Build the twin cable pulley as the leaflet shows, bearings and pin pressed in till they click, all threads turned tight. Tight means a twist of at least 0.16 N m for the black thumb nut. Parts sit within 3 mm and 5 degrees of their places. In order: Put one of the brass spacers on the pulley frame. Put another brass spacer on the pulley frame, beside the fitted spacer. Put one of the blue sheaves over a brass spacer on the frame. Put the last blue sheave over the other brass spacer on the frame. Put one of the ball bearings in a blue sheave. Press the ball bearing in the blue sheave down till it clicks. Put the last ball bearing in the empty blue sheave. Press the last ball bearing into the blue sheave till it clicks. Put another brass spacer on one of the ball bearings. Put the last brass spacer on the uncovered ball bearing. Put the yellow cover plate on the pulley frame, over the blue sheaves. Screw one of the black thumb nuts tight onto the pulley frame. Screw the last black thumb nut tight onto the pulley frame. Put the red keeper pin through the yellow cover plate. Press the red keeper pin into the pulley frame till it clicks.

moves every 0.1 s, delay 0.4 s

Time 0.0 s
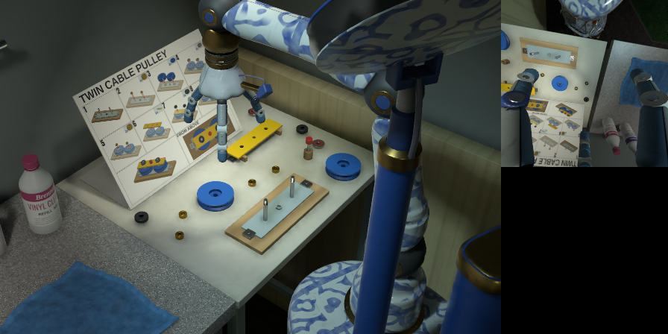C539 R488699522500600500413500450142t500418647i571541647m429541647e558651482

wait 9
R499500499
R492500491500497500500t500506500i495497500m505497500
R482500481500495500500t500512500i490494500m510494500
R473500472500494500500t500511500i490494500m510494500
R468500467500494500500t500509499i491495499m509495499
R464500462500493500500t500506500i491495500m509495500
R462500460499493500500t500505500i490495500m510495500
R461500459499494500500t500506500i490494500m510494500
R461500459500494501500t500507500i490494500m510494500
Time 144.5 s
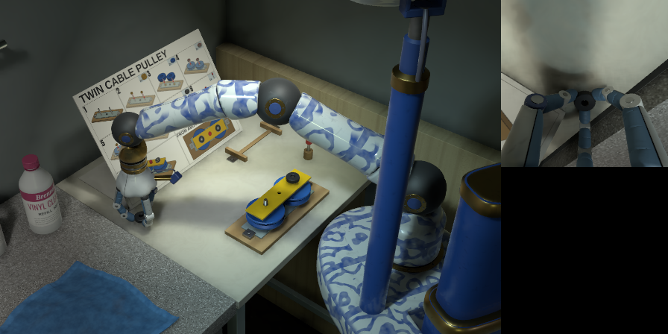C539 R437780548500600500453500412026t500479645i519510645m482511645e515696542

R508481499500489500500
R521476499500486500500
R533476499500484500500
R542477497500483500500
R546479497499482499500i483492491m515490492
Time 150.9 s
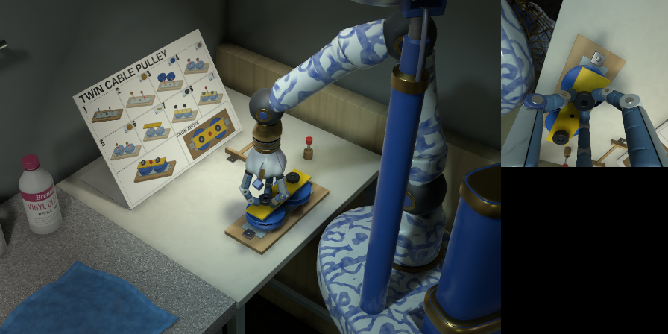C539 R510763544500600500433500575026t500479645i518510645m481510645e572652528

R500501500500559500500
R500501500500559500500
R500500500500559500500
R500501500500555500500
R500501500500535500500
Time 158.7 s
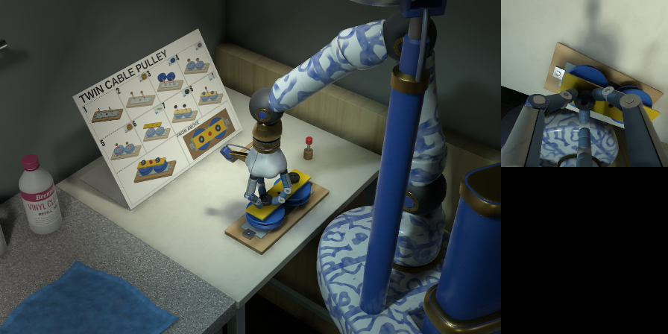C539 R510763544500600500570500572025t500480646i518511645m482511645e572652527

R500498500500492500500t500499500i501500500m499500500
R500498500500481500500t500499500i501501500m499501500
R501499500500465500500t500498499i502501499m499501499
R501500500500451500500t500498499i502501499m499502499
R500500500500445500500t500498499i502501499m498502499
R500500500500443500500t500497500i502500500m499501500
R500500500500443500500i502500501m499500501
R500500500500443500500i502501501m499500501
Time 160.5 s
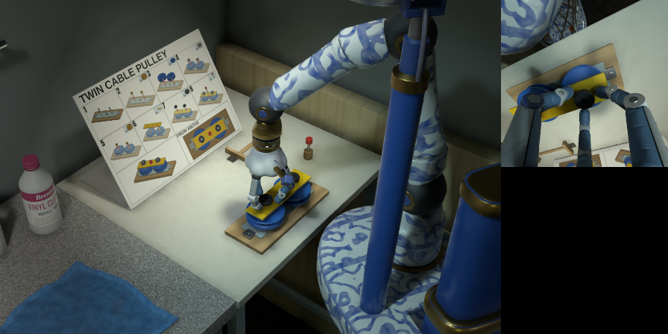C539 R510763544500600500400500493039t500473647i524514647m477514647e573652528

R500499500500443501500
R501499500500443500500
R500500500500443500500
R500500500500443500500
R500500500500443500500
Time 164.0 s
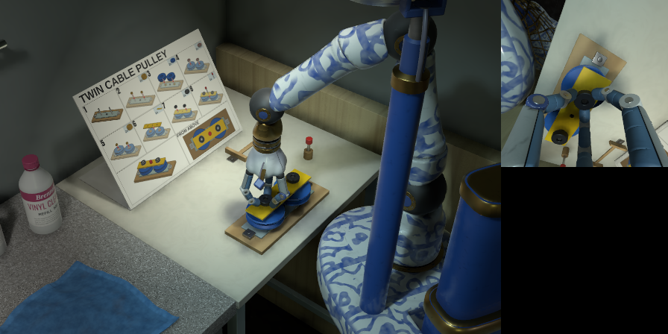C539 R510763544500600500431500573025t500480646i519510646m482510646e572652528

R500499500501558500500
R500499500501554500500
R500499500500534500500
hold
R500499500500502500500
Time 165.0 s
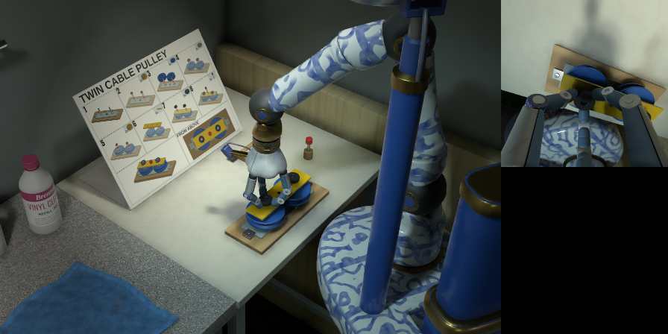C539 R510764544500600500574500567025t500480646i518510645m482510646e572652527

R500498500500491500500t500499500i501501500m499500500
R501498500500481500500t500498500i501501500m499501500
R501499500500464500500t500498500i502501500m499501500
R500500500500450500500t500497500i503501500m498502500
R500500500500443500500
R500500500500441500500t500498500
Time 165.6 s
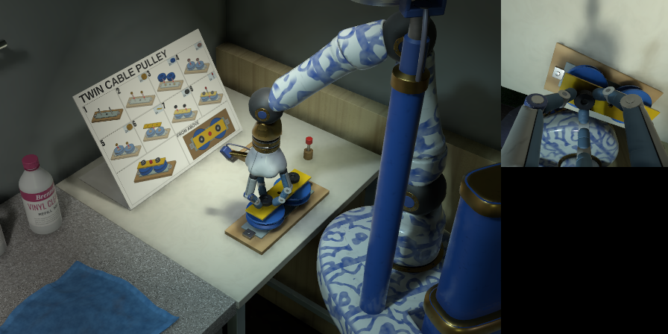C539 R510763544500600500568500574029t500478646i519512646m479510646e572652527

R500500501499441500500t500498500m499501500
R500500500499441500500i501501500m499501500
R500500500500441500500i501501501
R501500500500442500500m499501500
R501500500500442500500
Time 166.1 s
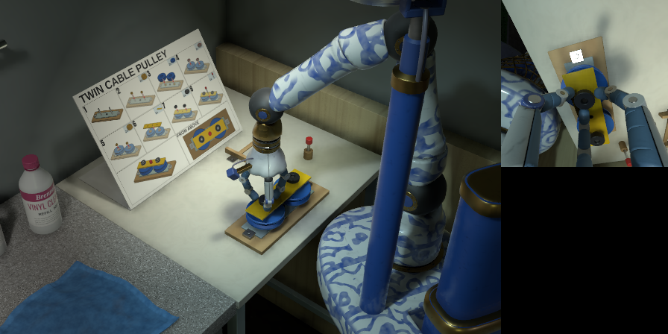C539 R510763544500600500478500598036t500474646i522513646m477512646e572651527

R500500500499441500500
R500499500499441500500
R500499500500442500500
R500500500500442501500
R500500500500441501500
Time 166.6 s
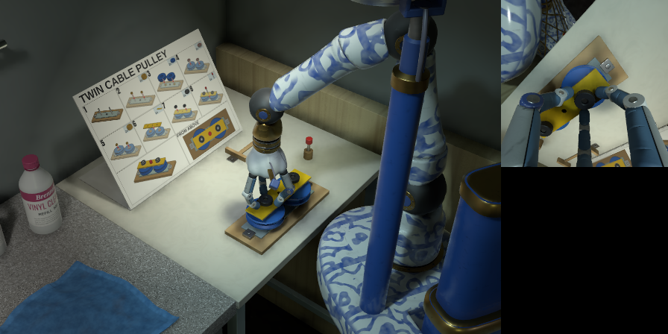C539 R510763544500600500403500524038t500473646i523514647m476514646e573652528

R500500500500441500500
R500500500500441500500
R500500500500442500500
R500499500500441500500
R500499500500441500500
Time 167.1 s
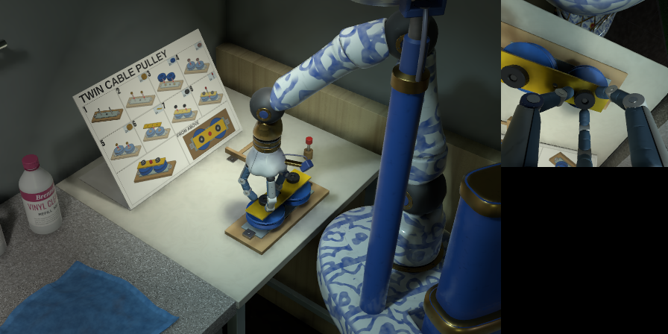C539 R510763544500600500435500424039t500473646i523514647m476514646e573652528

R500500500500441500500
R500500500500441501500
R500500500500446501500
R501500500500466500500
hold
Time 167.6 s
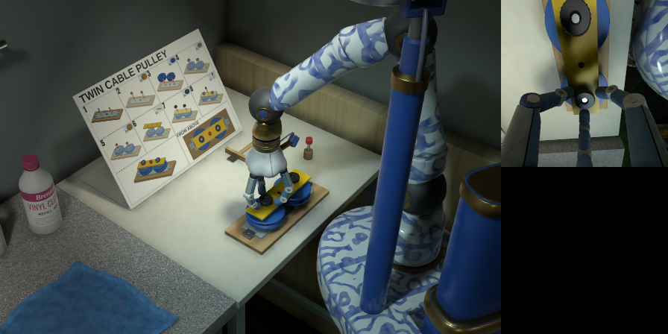C539 R510763544500600500538500407039t500473646i523514647m476514646e573652530

R500499500500498500500
hold
hold
R500501500t500502500i497498500m502499500
R500501500500502500500t500504500i496497500m504498500
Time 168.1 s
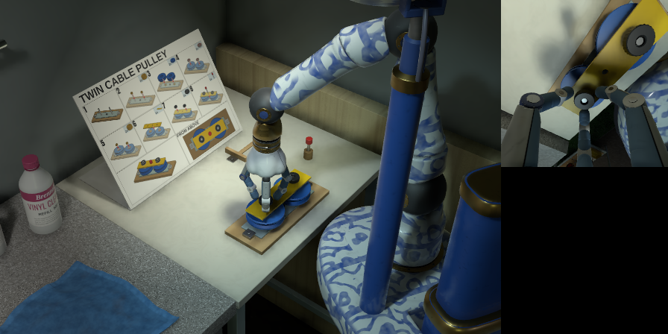C539 R510763544500600500585500448039t500473646i523514647m476514646e573652530

R500501500500509500500t500504500i495497500
R500500500500519500500t500504500i496497500m504498500
R500500500500536500500t500500501i499499499m501500500
R500500500500551500500t500505498i492495496m507496497
R500500500500557500500t500512494i483491491m515491492
R500500500500559500500t500518491i477488486m521487487
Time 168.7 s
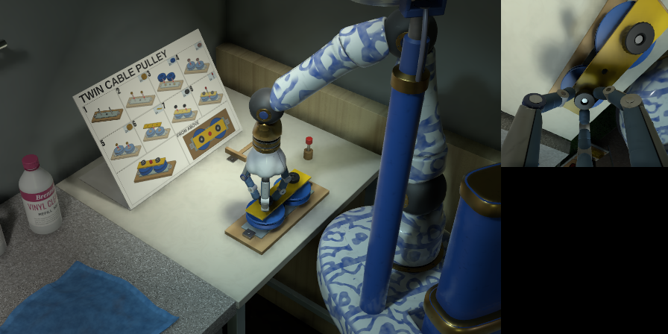C539 R510763544500600500582500443032t500476646i520512647m479512646e573652530

R500499500500559499500t500516492i478489487m520488488
R500499500500559499500
R500499500500560500500
R500499500500560500500m519488489
R500499500500560500500
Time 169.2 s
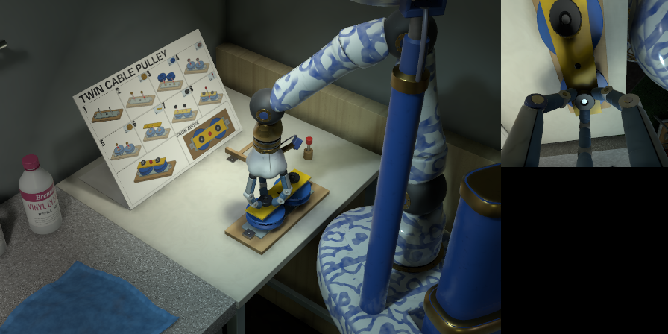C539 R510764544500600500518500402026t500479646i519509646m482511646e573652529

R500499500500559500500
R500499500500559500500
R500499500500559499500
R500499501500559499500
R500499500500559500500
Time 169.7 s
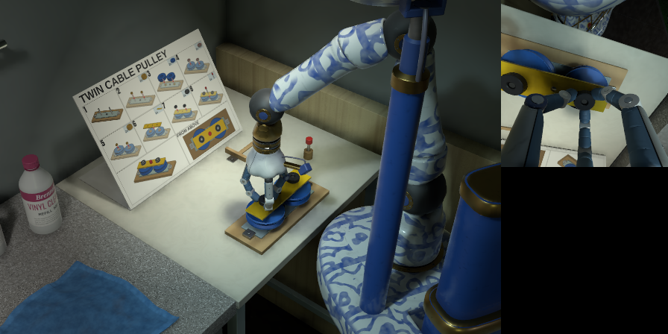C539 R510764544500600500414500450025t500479645i518509646m482511645e572652529

R500499500500559500500
R500499500500559500500
R500499500500559500500
R501499500500557500500
R501499500500549500500
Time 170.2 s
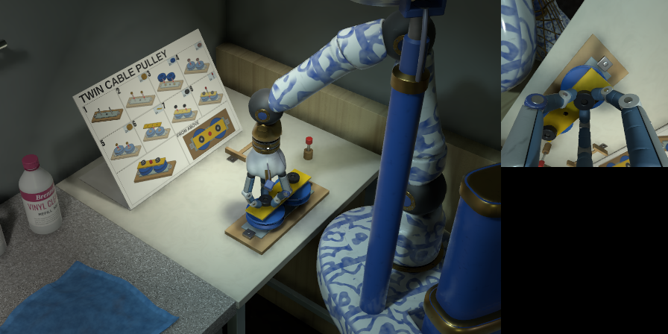C539 R510764544500600500416500555025t500479645i518509645m482511645e572652528

R500498500500540500500
R500498500500536500500
R500499500500535500500
R500499500500535500500t500510496i484494493m513491494
R500499500500535499500t500512495i481494491m514488492
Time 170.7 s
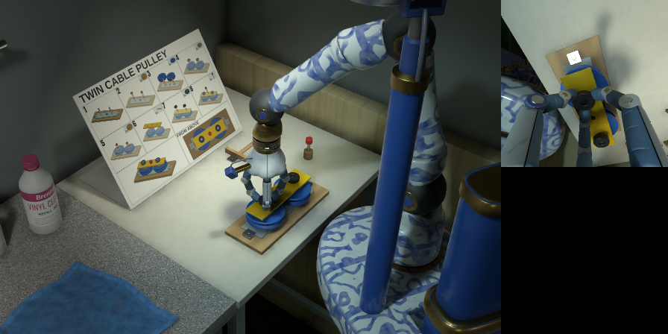C539 R510764544500600500505500600025t500479645i518509645m482511645e572652527

R500499500500535499500t500513494i478496490m515484490
R501499500501533500500t500515493i475496488m516482488
R501499500501521500500i475498488m516480488
R501499500500508500500i474498488m515480488
Ri474499488m514479489
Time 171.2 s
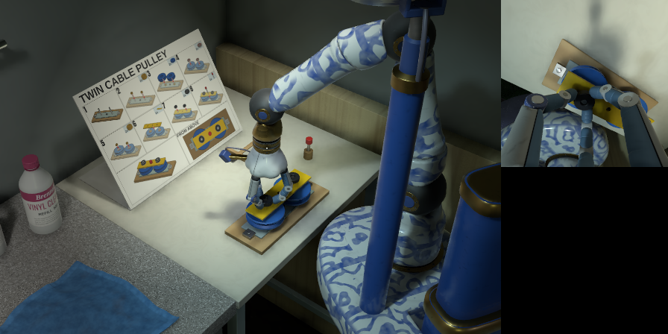C539 R510764544500600500565500576026t500479645i520505645m484515645e572652527

R500500500500500500500
Ri474499488m513478489
hold
hold
Ri474499488m514478488
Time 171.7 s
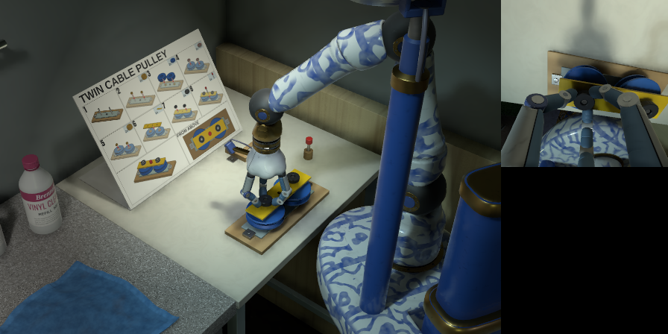C539 R510764544500600500585500552025t500479645i519505645m485515645e572652527

Rt500512495i479496491m513484491
R500499500t500505498i492499497m505493497
Rt500499500i501499500m500501500
R500499500t500499500i501500500m499501500
R500498500t500498500i501501500m499501500
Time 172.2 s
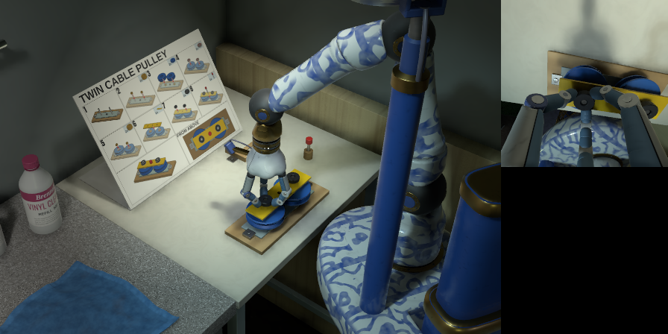C539 R510764544500600500585500553025t500479645i518507645m483513645e572652527

R500492500t500498500i501501500m498500500
R500487500t500497500i502502500m497501500
R501490500
Rt500498500i503504500m497500500
Rt500498500i502504500m497499500
Rm497499500
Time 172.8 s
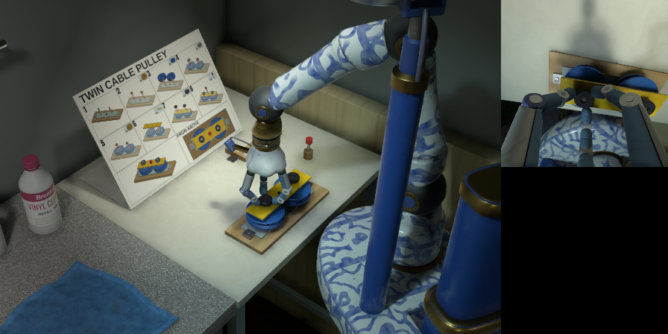C539 R510761544500600500585500552031t500476646i521508646m481515646e572651526

R499499500t500501501i499502501m499498501
R497491497500501500500t500503499i495498499m504496499
R495482496t500500501i499500500m500499500
R499477507500502500500t500500501m500500501
R506476523500503500500t500499501m499501501
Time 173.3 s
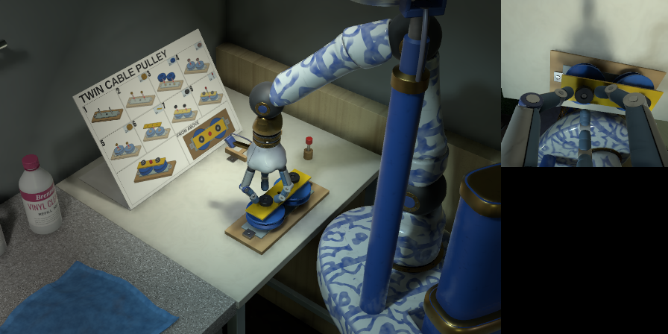C539 R510760544500600500585500552038t500473646i524513646m477514646e574651526

R514482537500503500500
R520491543500503500500
R522499546500504499500
R523502546500504499500
R523505547501504500500
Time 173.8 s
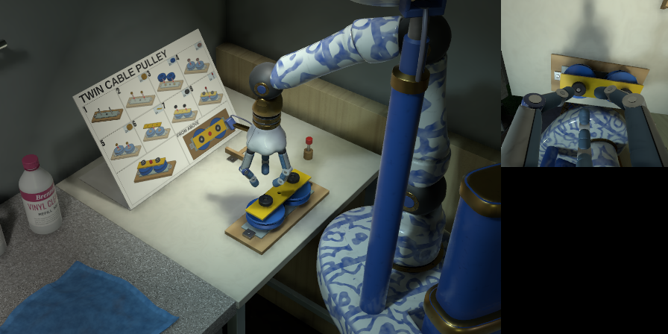C539 R510750550500600500587500549036t500474647i522513646m477513647e578650524

R524507547501504500500
R524509546501503500500
R523511545501503500500
R523513544501504500500
R523515543501503499500
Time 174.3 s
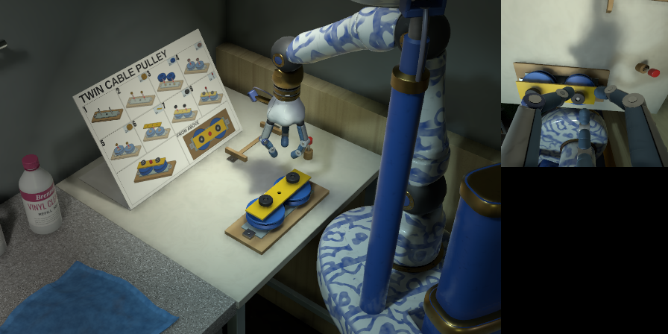C539 R522750575500600500590500543036t500474647i523513646m478513647e578651528

R521516538501503499500
R517517532501503500500
R511516521501503500500
R506514512
R503508504500501500500
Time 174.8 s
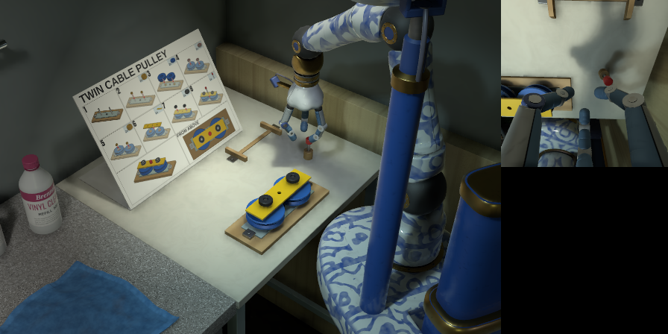C539 R535757599500600500593500537036t500474647i523513646m478513647e574653539

hold
R500500500
hold
hold
hold
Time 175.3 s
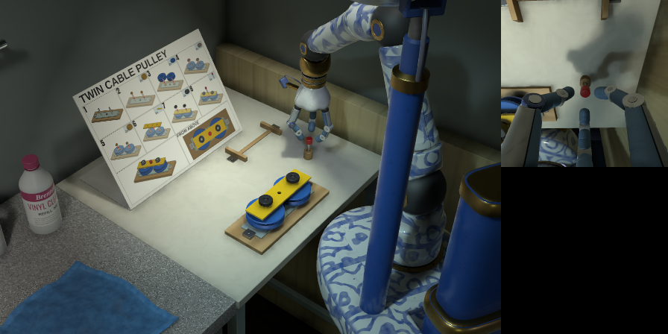C539 R539764608500600499594500534036t500474647i523513646m478513647e571656548

R500504500
R499508501
R499509501
R500509501
R500507500
R500505500
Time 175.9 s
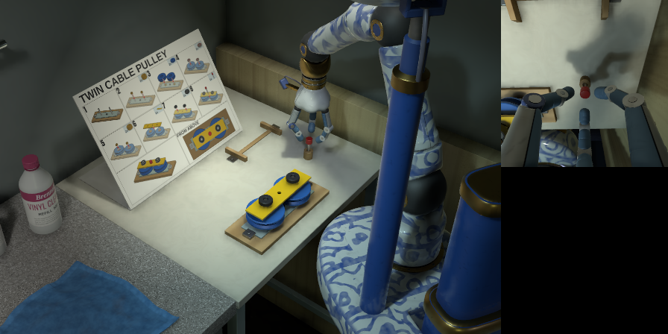C539 R539765608500600500594500534036t500474647i523513646m478513647e570656548

hold
hold
hold
Rt500507500i496498501m505497500
Rt500512500i491495501m510494500
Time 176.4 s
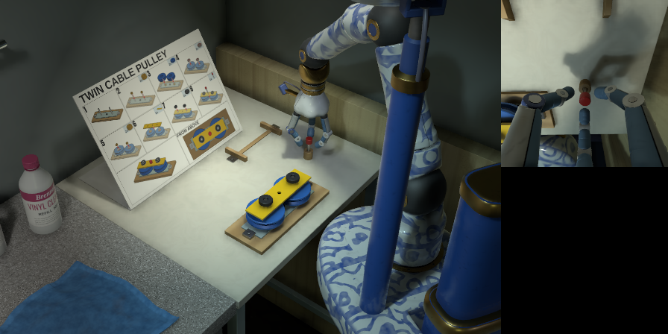C539 R539769608500600500594500534036t500474647i523513646m478513647e569658550

Rt500512500i490494500m510494500
Rt500506499i494497499m505497499
Rm502499499
Rt500509496i489494494m511494494
Rt500517491i480488487m520488487
Rt500521488i474485482m526485482
hold
